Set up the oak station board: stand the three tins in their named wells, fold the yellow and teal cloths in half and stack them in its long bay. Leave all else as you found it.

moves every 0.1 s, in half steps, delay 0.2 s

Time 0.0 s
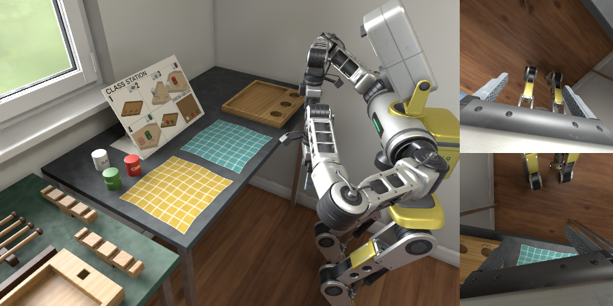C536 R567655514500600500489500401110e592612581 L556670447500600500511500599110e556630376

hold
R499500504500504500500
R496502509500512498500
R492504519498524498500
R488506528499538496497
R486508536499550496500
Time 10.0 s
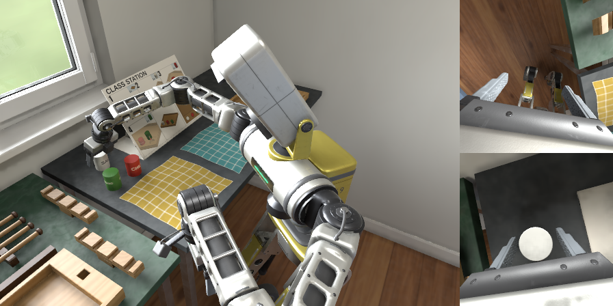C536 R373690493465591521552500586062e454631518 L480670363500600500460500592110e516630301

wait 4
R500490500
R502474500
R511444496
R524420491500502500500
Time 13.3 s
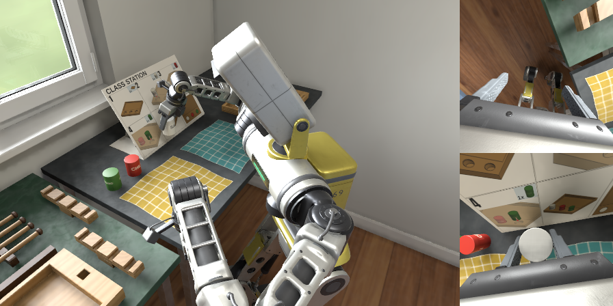C536 R435673528464591519548500588052e514653545 L474670371500600500472500596110e501630306

B500500427
R502500500 B500500424
B500500421
L500500500 B500500420
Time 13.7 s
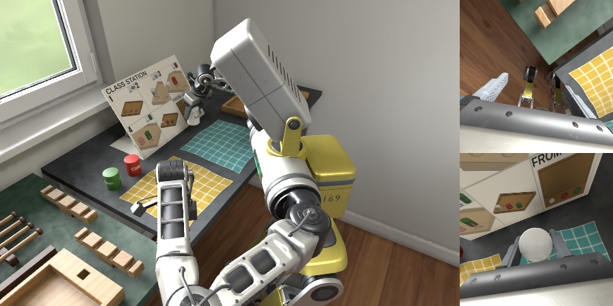C536 R459673548469591526565500576052e540653548 L465670386500600500492500600110e478630317

B500500420
B500500422
B500500425
B500500429
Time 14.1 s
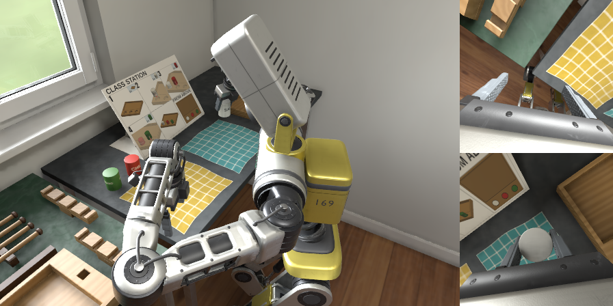C536 R492673564476591533581500559052e571653544 L458670406500600500516500599110e455630335

B500500434
B500500440
R498498500 B500500448
B500500456
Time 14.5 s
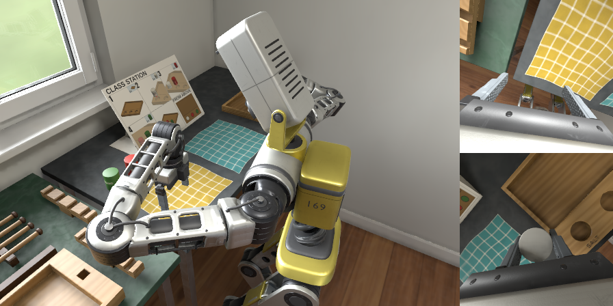C536 R524673572484591537592500540052e597653535 L457670424500600500537500593110e438630356

R498500500 B500500464
B500500474
B500500484
R496498499 L498500498
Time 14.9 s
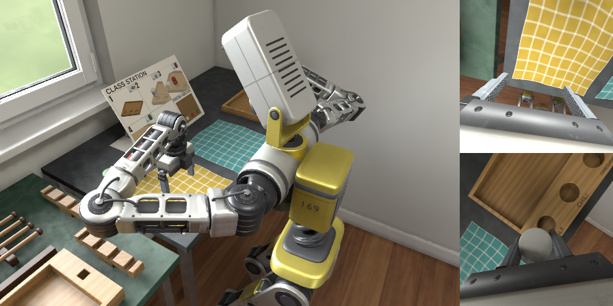C536 R545673573489591539596500526052e612653527 L458670436500600500549500587110e430630371

hold
hold
hold
hold
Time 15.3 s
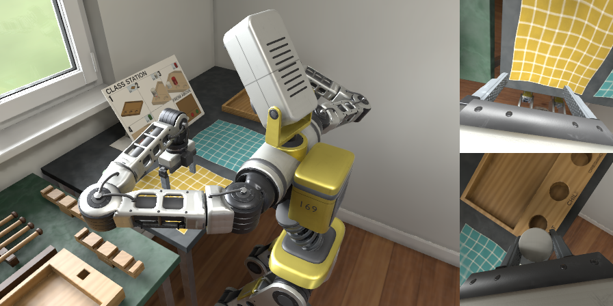C536 R549673573490591539597500524052e614652525 L458670438500600500552500585110e429630374

R498496508
R496494520
R492490539
R488492549
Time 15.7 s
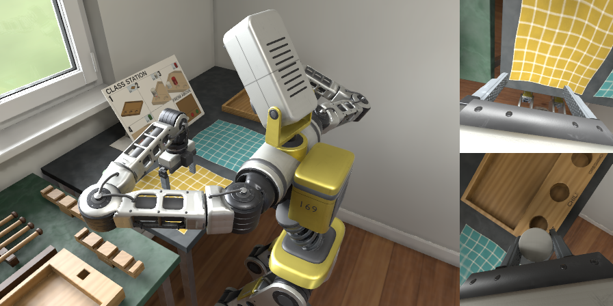C536 R548672574490591539597500524052e614652525 L458670438500600500552500585110e429630374

R490516537
R496542520502498500500
R501540506
R500524502
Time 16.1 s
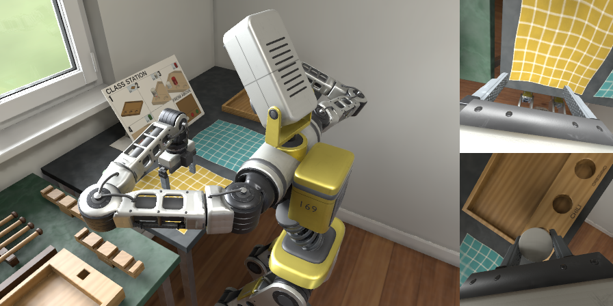C536 R546674582490591539597500524052e611649529 L458670438500600500552500585110e429630374

R498510500
R500506498
hold
hold
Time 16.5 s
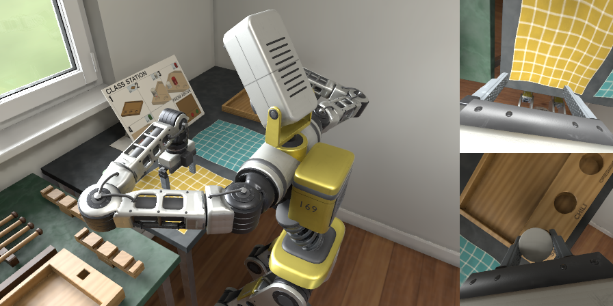C536 R546679583490591540597500525052e613649528 L458670438500600500552500585110e429630374

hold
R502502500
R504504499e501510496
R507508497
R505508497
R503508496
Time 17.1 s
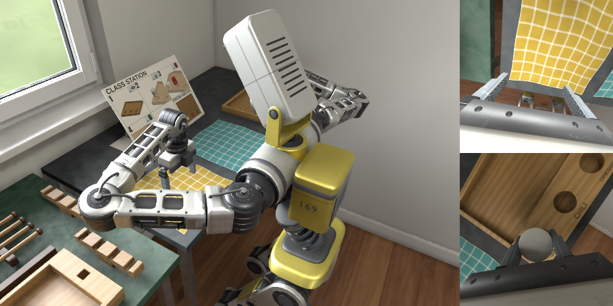C536 R547680583490591540597500525052e613650527 L458670438500600500552500585110e429630374

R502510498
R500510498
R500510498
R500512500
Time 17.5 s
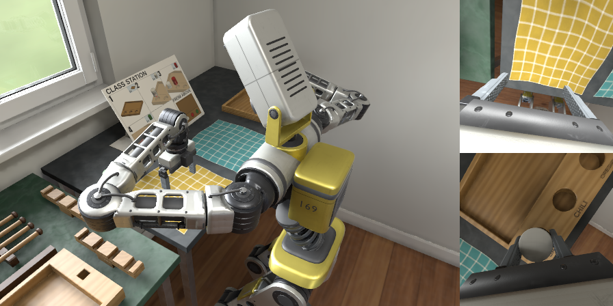C536 R548682582490591540597500525052e614651526 L458670438500600500552500585110e429630374

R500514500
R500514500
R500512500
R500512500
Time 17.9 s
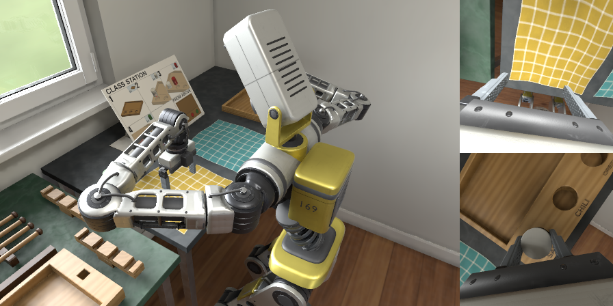C536 R548685582490591540597500525052e614651525 L458670438500600500552500585110e429630374

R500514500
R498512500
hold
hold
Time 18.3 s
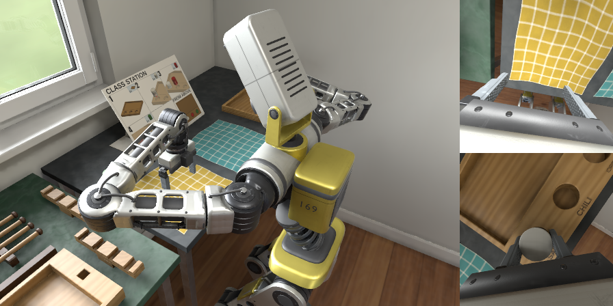C536 R548687582490591540597500525052e615651525 L458670438500600500552500585110e429630374

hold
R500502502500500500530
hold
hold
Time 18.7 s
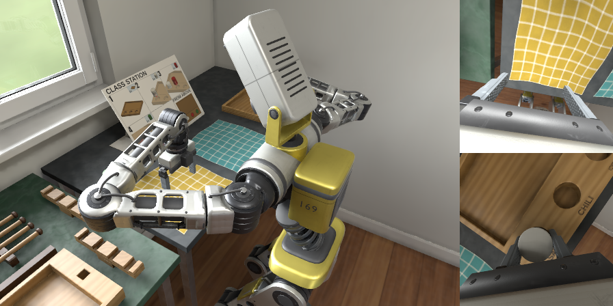C536 R548688582490591540597500524052e615651525 L458670438500600500552500585110e429630374

hold
R500492498
R501480496
R500460490
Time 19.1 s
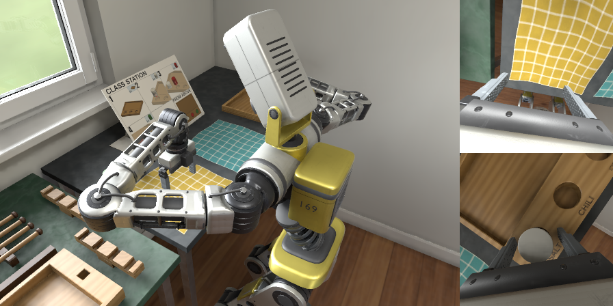C536 R548688582490591540597500524082e615651525 L458670438500600500552500585110e429630374

R500434482e492502509
R486426470502494500500e487500514
R464438458504486501500e486490518
R442464447504478501500e483482521
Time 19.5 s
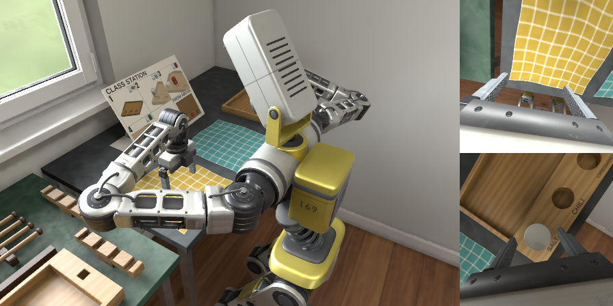C536 R547677579489591540597500525082e614651526 L458670438500600500552500585110e429630374

R421494440504472501500e476482526
R408508440504468501500e471476531
R405506439504468503500e464468535
R405504437502466502500
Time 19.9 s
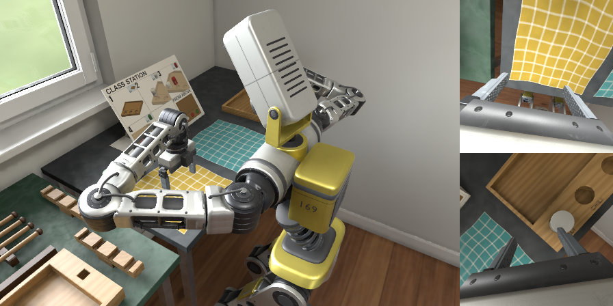C536 R533671567482589541591500542082e610648530 L458670438500600500552500585110e429630374

R405502437500466502500
R405500437500466502500
R405500439502466502500
R405498439502464502500
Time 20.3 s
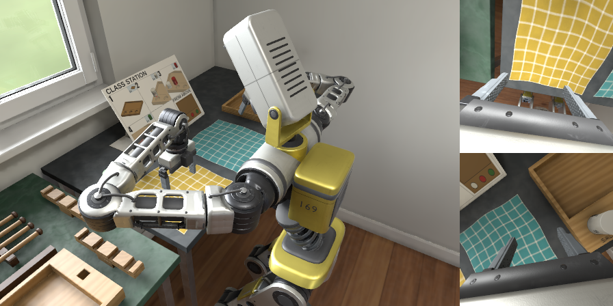C536 R512672554471589536578500563082e600640539 L458670438500600500552500585110e429630374

R405496437500464502500
R405496437500466502500e413452523
R405496437502466502500e411454516
R405494437501466504500e409458507
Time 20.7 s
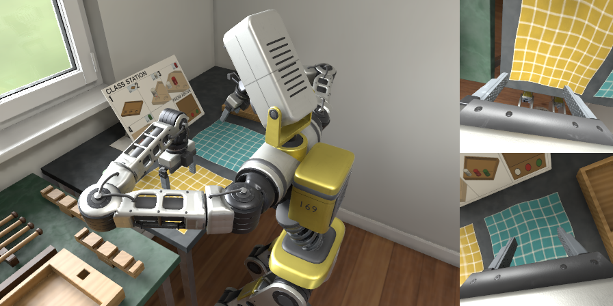C536 R492671540462588528558500581082e584630546 L458670438500600500552500585110e429630374

R407494437500466502500e406464501
R407492437500466502500e407468495
R405492437501468504500
R405492437501468504500
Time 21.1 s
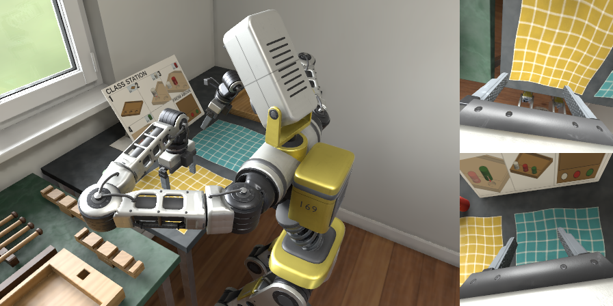C536 R471670526456588518536499593082e563620548 L458670438500600500552500585110e429630374

R407492437499468504500
R407490437499468504500
R407490437499468504500
R407490437499468504500e418496464
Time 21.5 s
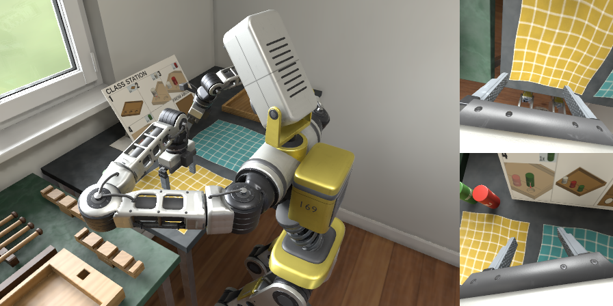C536 R451669512451587506513500599082e543616545 L458670438500600500552500585110e429630374

R407490437501468504500
R407492437501470504500
R407500437499472504500
R412512445499474504500
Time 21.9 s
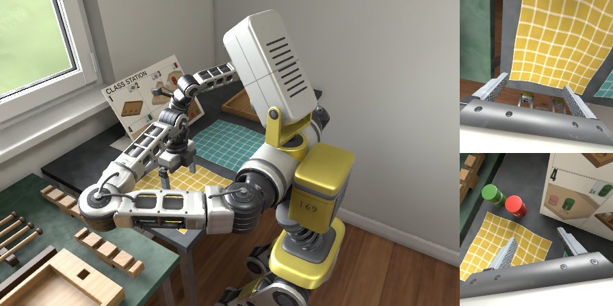C536 R431667498450586495488500599082e524616537 L458670438500600500552500585110e429630374

R422524453499478504500
R439530469499486504500
R464526484499494504500
R482518496
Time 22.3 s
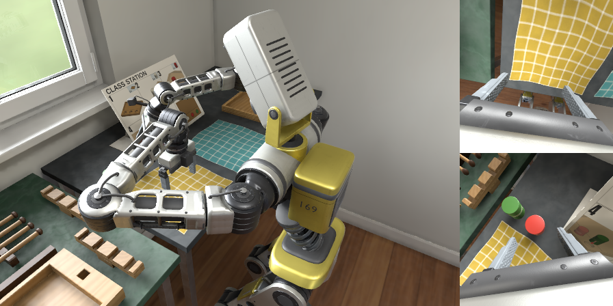C536 R413671486450585485471500596082e508622526 L458670438500600500552500585110e429630374

R494510501
R498504502500500500500
hold
hold
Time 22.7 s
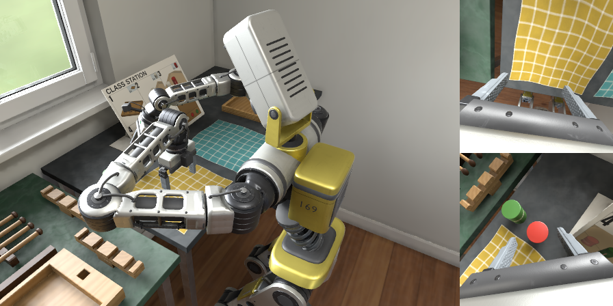C536 R410675485449585484469500595082e504625523 L458670438500600500552500585110e429630374

hold
R498508502
R496518501
R490534498
R486548497
